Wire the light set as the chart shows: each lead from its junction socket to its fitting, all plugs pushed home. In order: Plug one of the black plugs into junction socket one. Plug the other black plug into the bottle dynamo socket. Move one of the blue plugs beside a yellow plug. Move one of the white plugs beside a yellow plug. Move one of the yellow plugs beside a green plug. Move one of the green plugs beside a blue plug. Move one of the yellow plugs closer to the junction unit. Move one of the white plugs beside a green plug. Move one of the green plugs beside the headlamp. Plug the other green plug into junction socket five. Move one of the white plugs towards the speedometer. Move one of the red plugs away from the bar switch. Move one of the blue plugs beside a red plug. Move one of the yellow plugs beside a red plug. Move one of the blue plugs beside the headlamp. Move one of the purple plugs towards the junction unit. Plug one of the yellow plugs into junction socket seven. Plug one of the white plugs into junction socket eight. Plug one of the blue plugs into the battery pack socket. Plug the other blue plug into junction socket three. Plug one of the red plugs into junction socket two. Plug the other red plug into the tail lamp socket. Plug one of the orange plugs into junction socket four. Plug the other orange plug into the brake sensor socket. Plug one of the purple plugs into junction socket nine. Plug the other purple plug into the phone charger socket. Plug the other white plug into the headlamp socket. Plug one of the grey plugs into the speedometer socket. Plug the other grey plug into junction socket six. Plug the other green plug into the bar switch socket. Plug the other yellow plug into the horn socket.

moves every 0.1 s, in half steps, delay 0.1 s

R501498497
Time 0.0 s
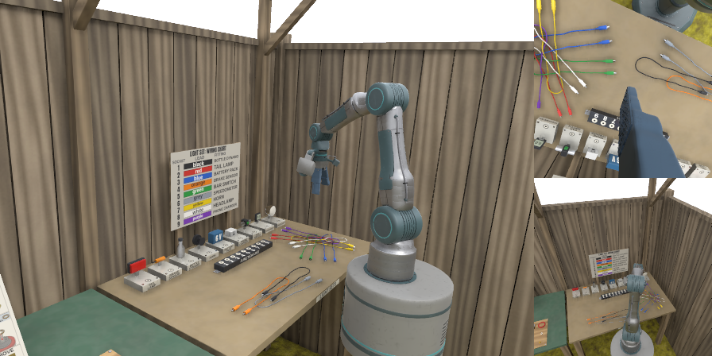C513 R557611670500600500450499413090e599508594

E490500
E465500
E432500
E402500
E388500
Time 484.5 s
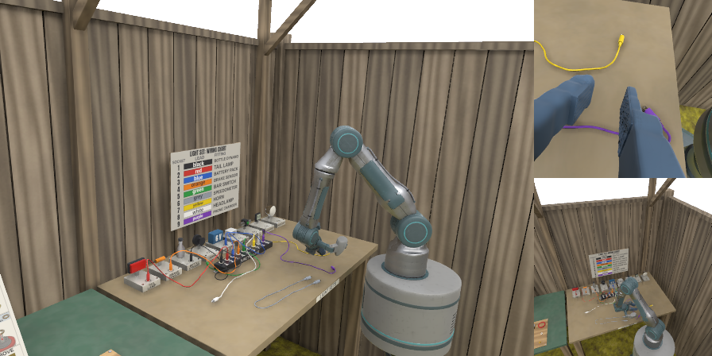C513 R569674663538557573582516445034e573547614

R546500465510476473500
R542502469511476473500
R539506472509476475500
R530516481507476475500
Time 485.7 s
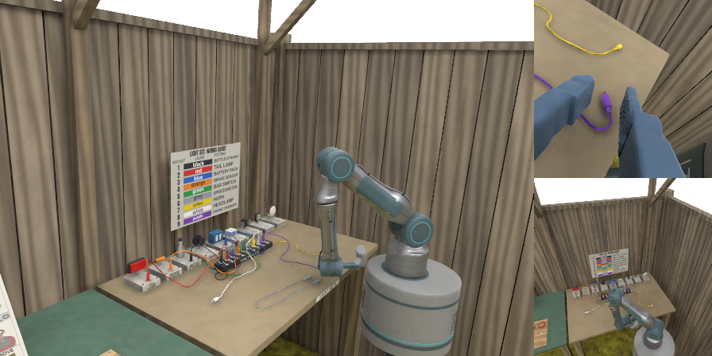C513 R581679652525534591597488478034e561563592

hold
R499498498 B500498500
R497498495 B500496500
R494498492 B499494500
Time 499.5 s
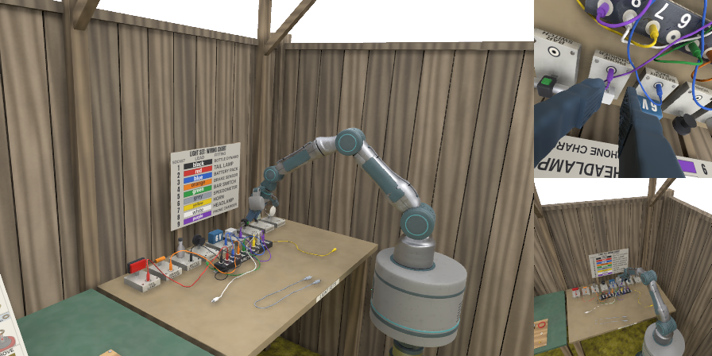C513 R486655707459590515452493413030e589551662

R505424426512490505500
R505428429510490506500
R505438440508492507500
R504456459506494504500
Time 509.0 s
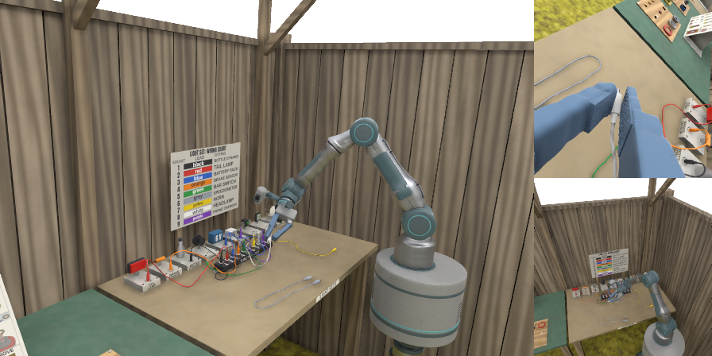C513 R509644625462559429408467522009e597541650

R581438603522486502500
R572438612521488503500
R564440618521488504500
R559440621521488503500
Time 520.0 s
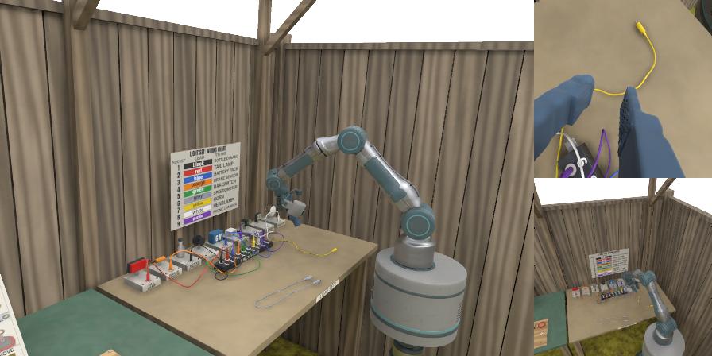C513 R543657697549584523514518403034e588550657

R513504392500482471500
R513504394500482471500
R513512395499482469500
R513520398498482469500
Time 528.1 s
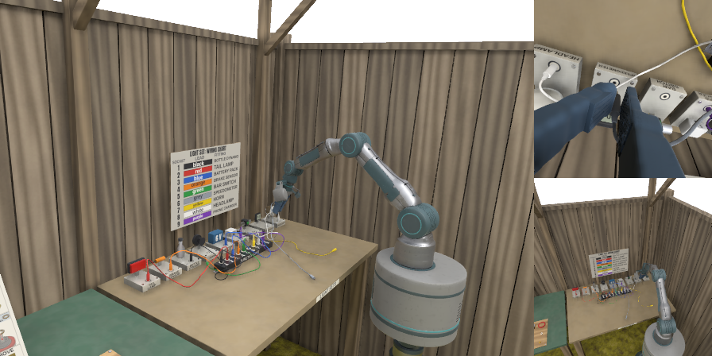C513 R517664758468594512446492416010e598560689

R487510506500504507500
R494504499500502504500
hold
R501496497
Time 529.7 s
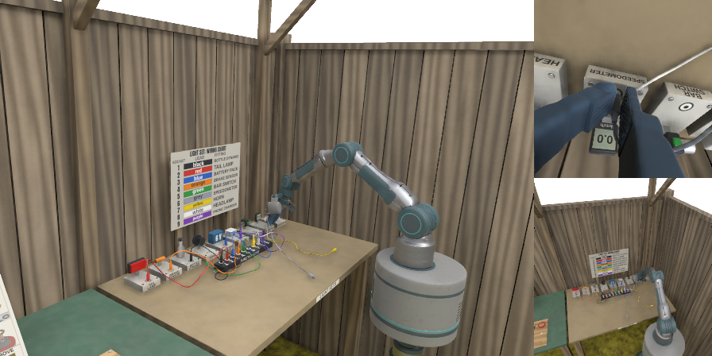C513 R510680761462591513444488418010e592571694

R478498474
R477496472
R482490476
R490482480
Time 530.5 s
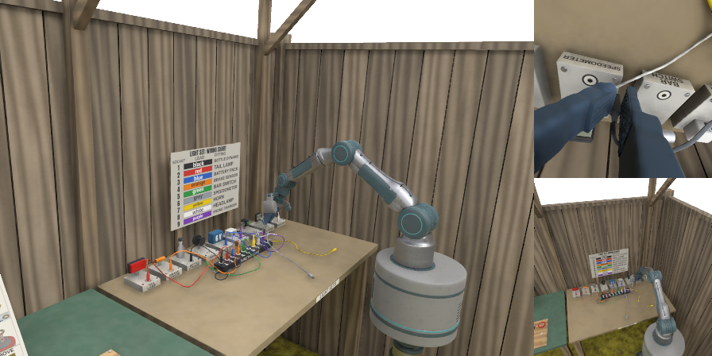C513 R505676755462591513444488418010e591569690

R521500536
R512512526
R500514512
R497510502
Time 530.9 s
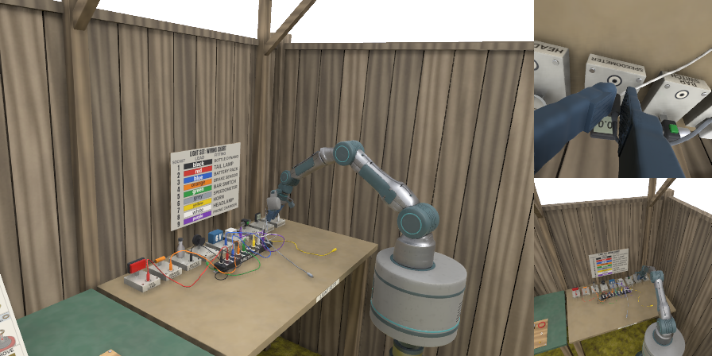C513 R509675762462592513444488418010e593570694

R498504497
hold
hold
hold
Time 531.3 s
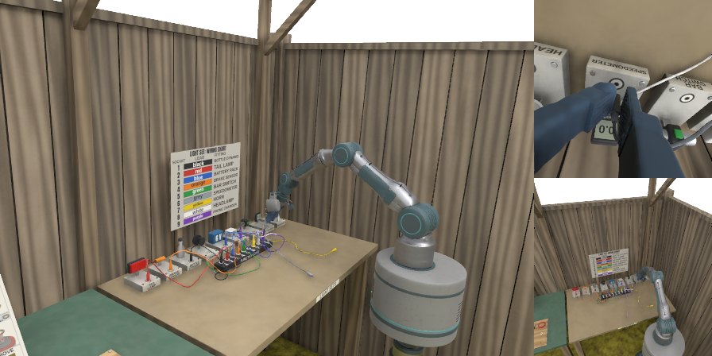C513 R508677762462591513444488418010e592572695

hold
hold
R500498496
hold
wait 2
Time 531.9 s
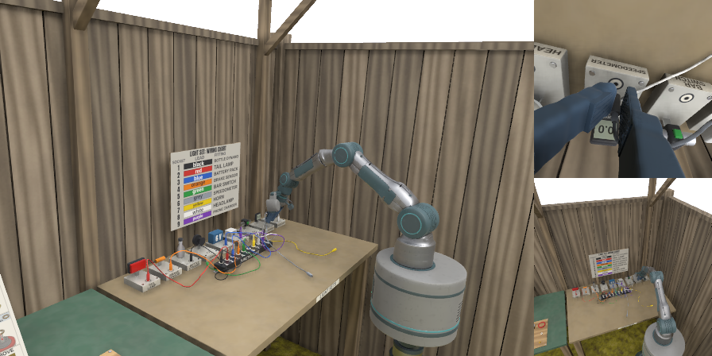C513 R508677762462591513444488418010e592572695

R501498497
R501502497
R501508497
R502510499501500502500
R502508499
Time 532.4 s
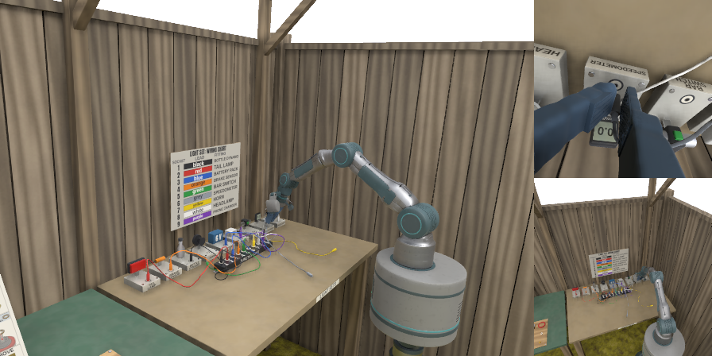C513 R508679762462591513444488418010e592572695

R502508499
R501508497
R501508497
R501508497499500498500
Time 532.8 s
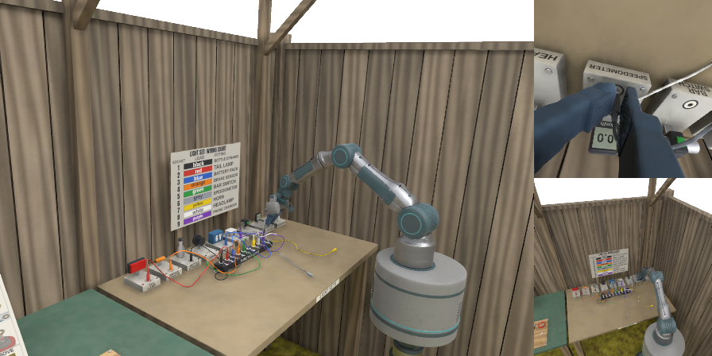C513 R508681762461591513444488418010e591573695

R502512496
R502516496496500498500
R505518497
R505522497497500495500
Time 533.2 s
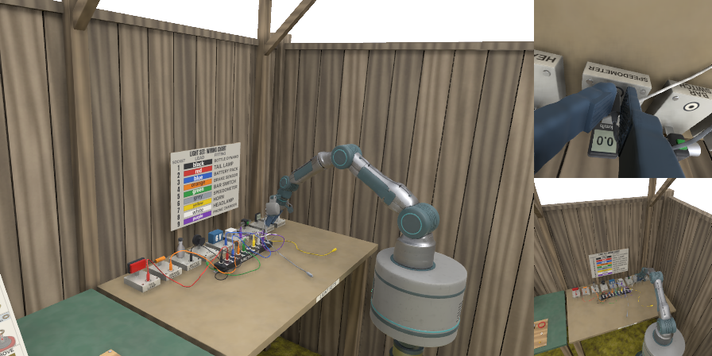C513 R508682762461591513444488418010e591575696

R507526496
R506530494
R506534494
R506530494
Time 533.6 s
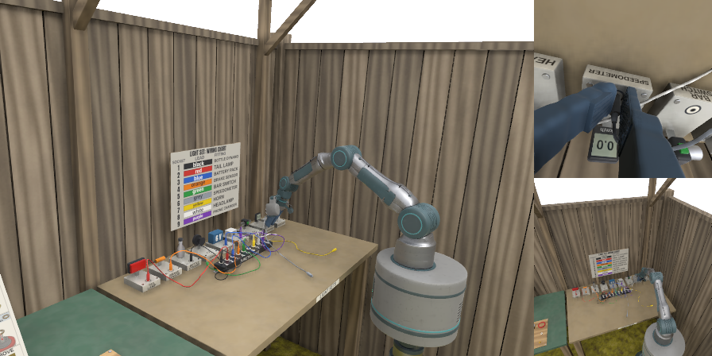C513 R508683762462592513444488418010e591576696

R506536494
R507540493
R507544493
R500500500500500500500
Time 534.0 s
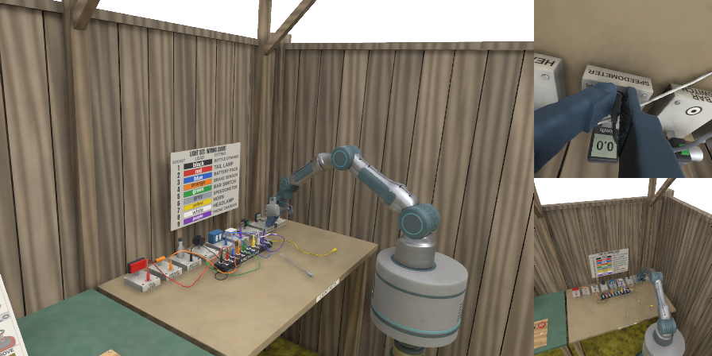C513 R508683763461591514444489418010e590576696

hold
hold
hold
hold
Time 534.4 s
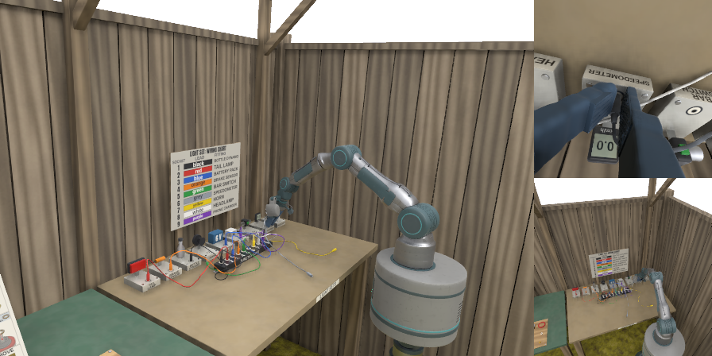C513 R508683763461591514443489418010e591575696

hold
R502496499
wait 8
R501496497500500500510
hold
hold
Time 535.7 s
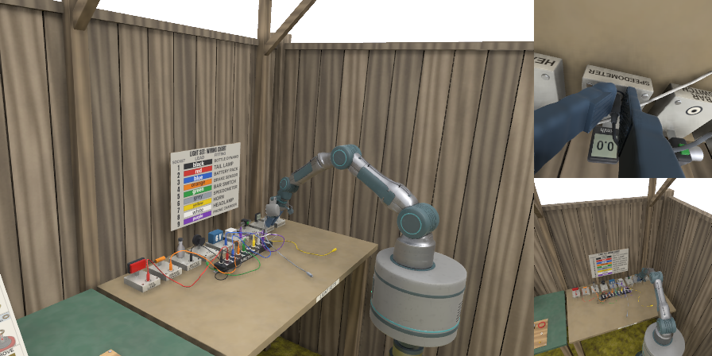C513 R508683763461591514443489418010e591575696

hold
hold
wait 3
R503498498
R502498496
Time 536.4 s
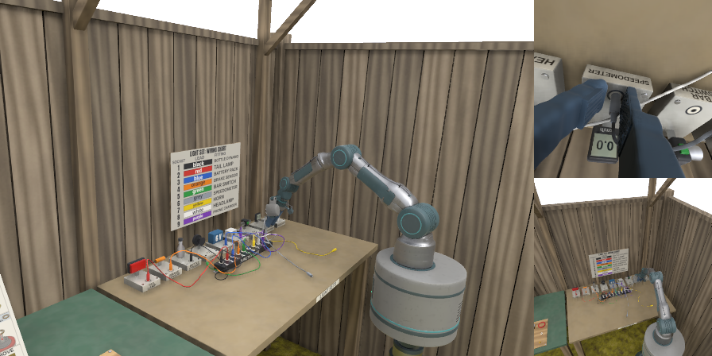C513 R508683763461591514444489418020e591575696

R506492494
R512476492
R520454490503498501500
R529432486504496502500
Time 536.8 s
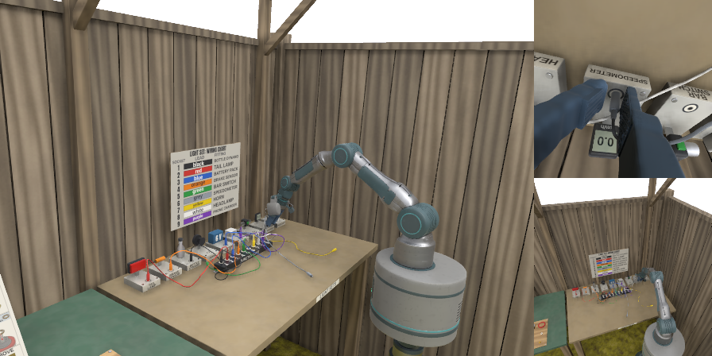C513 R510680762461591514444489418020e592573695

R534420478504496502500
R528418466503496501500
R511428450504494500500
R489442432506492501500
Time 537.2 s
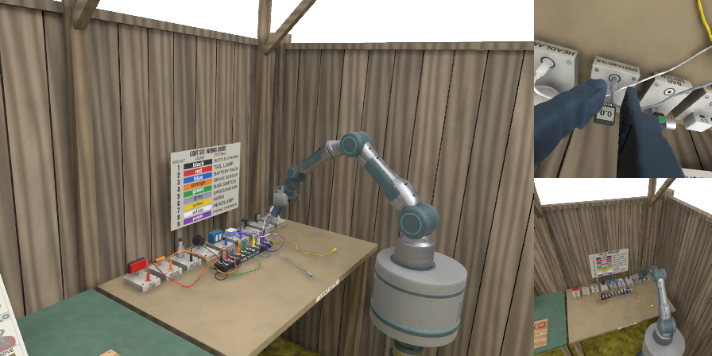C513 R515665757459590516446490416020e599559689

R474452418504494502500
R466458409504494502500
R463460406505494501480
R462462404505494502500
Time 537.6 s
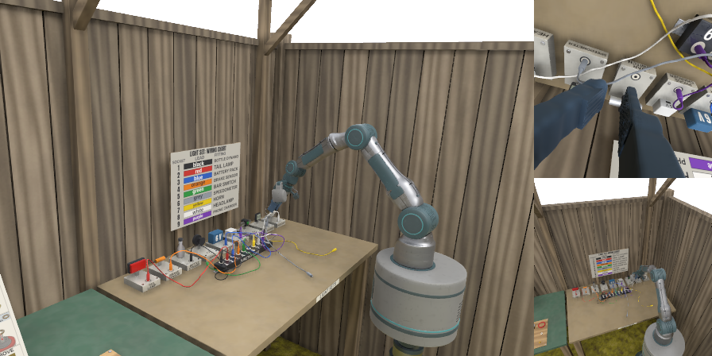C513 R510655740457589517450493413020e601550678

R462460405504494503500
R461460405504492503500
R460460406504492503500
R461462405504494503500
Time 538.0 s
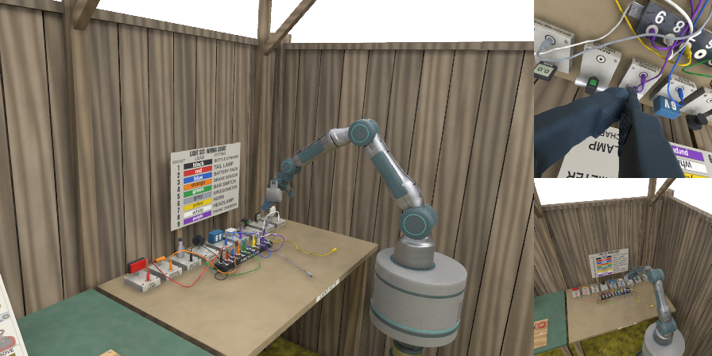C513 R501647720455587519455496411000e601544666

R463460407504494503500
R464460406505494502500
R464460409505494502500
R464464413503494503500
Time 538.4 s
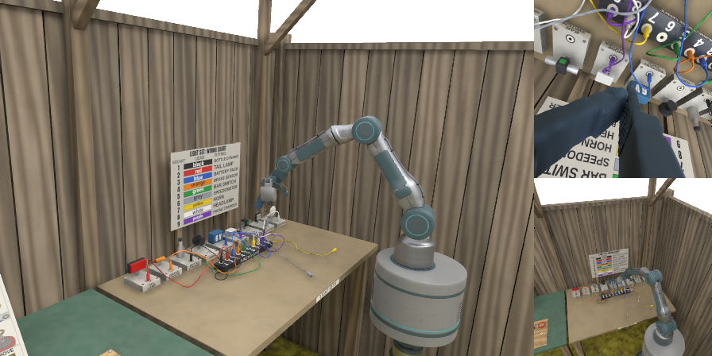C513 R493639700453586520458499409000e601540656

R470468428503494503500
R480478450
R489486470501498502500
hold
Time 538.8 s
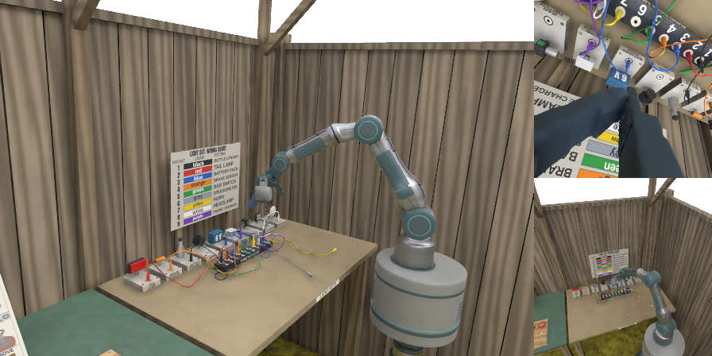C513 R487634687452585521461501408000e601538649

R501496497
hold
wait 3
R505498502
hold
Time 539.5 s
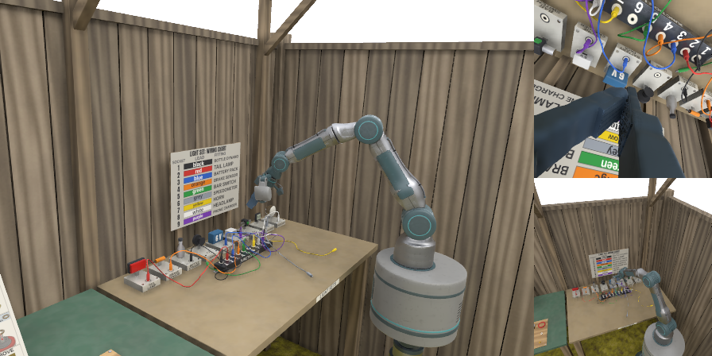C513 R486634686451585521461500408000e601538648

hold
R503498501
hold
R503498501500498500500
R504504490500494494500
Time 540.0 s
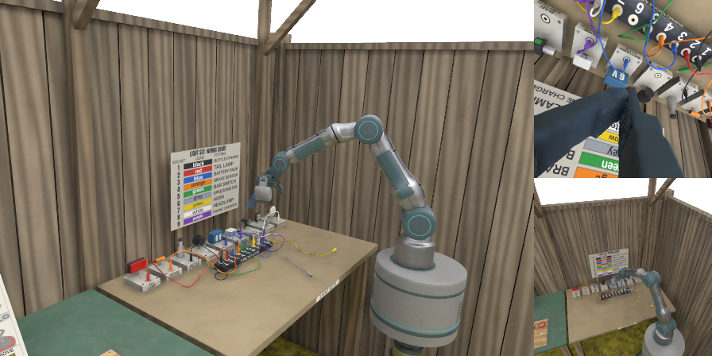C513 R487634686451585521461500408000e601538648

R506516478501488487500
R507528463501482480500
R507534455502478476500
R507536451502476474500
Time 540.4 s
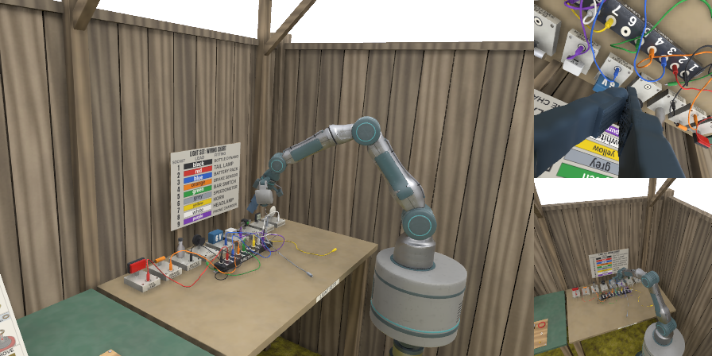C513 R487638681459590517471504404000e598540648

R509536450502476472500
R511536450502476473500
R509536451501474473500
R509538452502474471500
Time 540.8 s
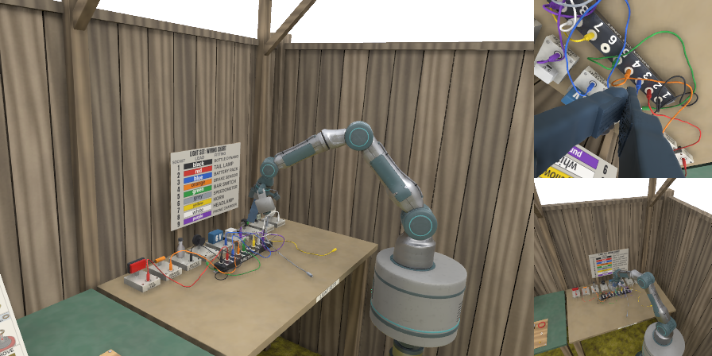C513 R489647670475596512490510401000e591544646

R509536453503476472500
R509536453502476472500
R511536456501476474500
R508546462500480478500
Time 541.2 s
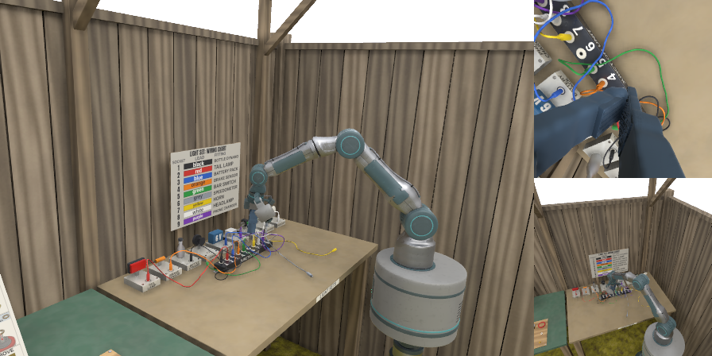C513 R490655660493599511511511401000e583552642

R508556472501486484500
R505570484501492492500
R505580495
R504584501498500500500
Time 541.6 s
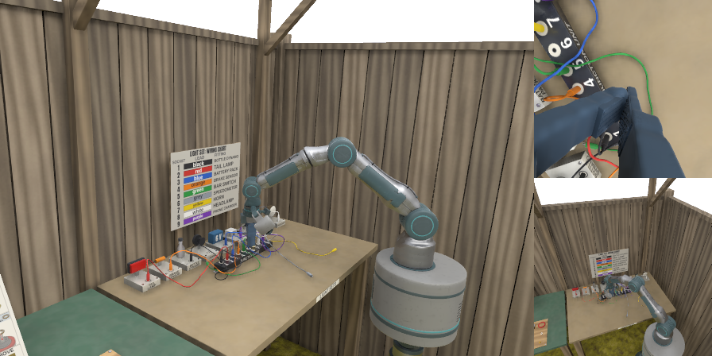C513 R491669655502599511521511403000e575560640

R504582502
R504572503
R504558501
R502540500
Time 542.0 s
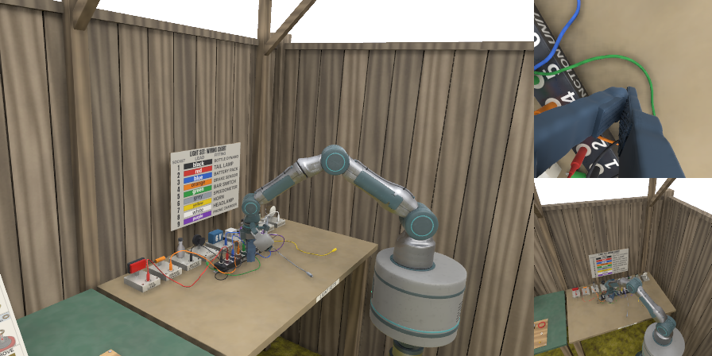C513 R491686655503599511521510403000e569568640

R502524500
R504514501
R504506501
R502502500
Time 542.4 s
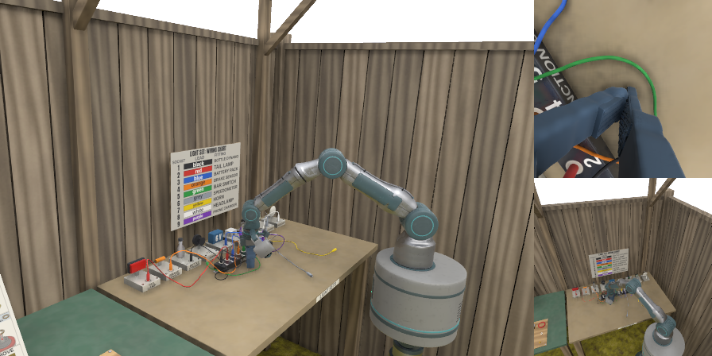C513 R491691655502599511521510403000e567572641

hold
hold
R506500487
R508500473
R512500457
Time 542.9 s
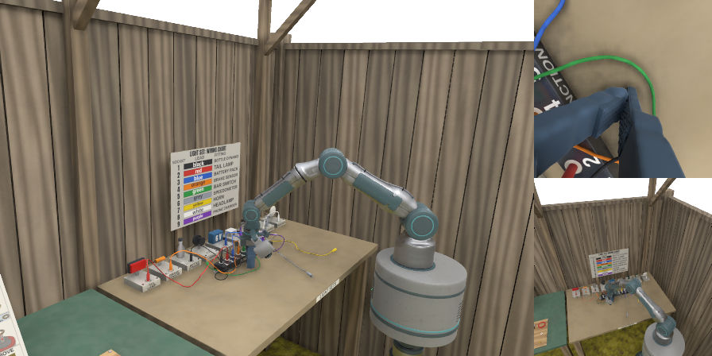C513 R491691654502599510521510403000e567572640

R513500449
R515500447
R514500451
R515500449500500500500
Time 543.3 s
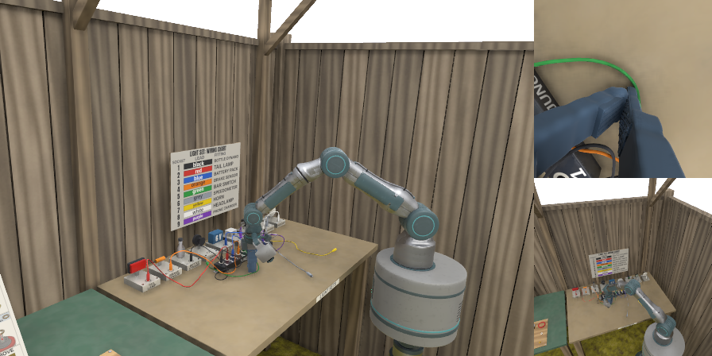C513 R493691644502599511521511403000e568570635

R514500449
R514500451
R512500451
R512500451
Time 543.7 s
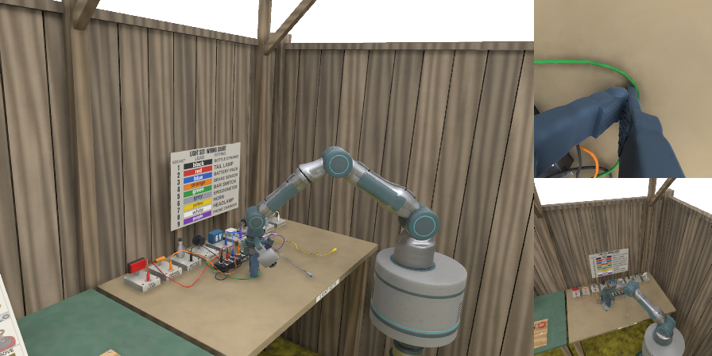C513 R495691634502599512521511403000e569568630

R514500451
R514500453
R514500451
R514500451
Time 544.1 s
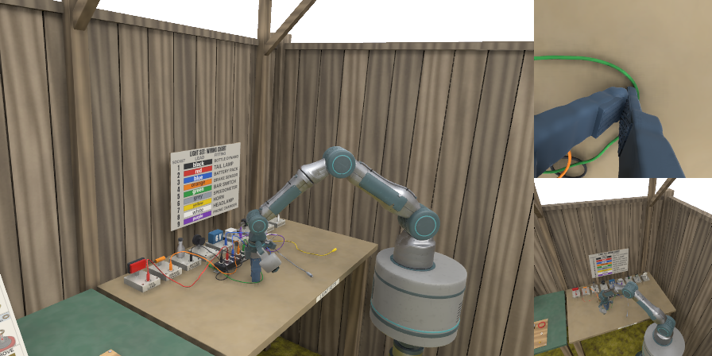C513 R498691624502599511521511403000e570567624

R514500451
R512500451
R512500451
R514500453
